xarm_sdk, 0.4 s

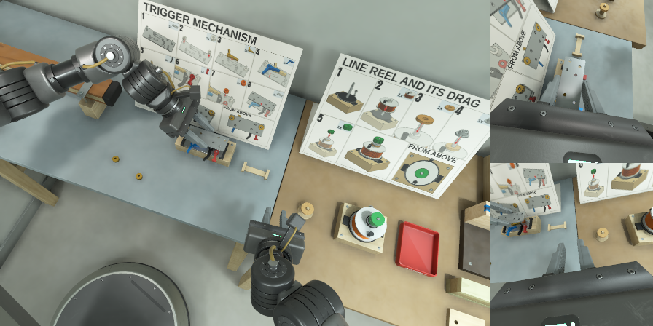R 538 -221 146, 69 32 -65, 42 -91 0, 24. L 611 47 92, 23 -63 -74, -94 -33 0, 41. Base. Camera 309 -231 843, 37 18 -91, 61 -79 9
right.set_servo_cartesian([538.0, -220.7, 146.2, -179.9, -49.7, 24.7])
right.set_gripper_position(182)
left.set_servo_cartesian([611.1, 47.0, 91.6, -179.9, -42.1, -70.5])
left.set_gripper_position(319)
base.move(0.0, 0.0, 0.0)

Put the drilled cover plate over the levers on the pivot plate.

right.set_servo_cartesian([538.1, -221.6, 145.7, -179.8, -49.7, 24.6])
left.set_servo_cartesian([608.6, 52.9, 79.0, -180.1, -42.1, -70.6])
left.set_gripper_position(242)
